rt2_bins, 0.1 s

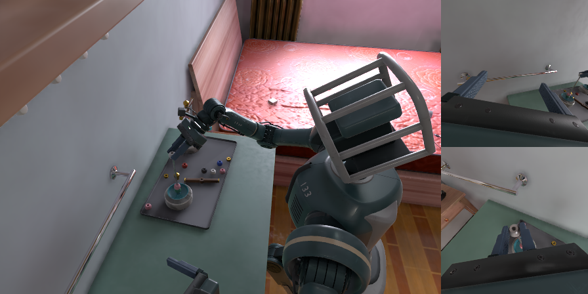R 569 -66 1038, 51 61 -61, 76 -65 -1, 23. L 367 394 1157, 98 -16 -14, -19 -97 -16, 110. Base. Camera 151 594 1769, 26 -69 -68, -94 -34 0

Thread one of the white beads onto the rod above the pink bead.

0 128 128 127 128 128 128 254 128 128 128 128 128 128 0 128 128 128
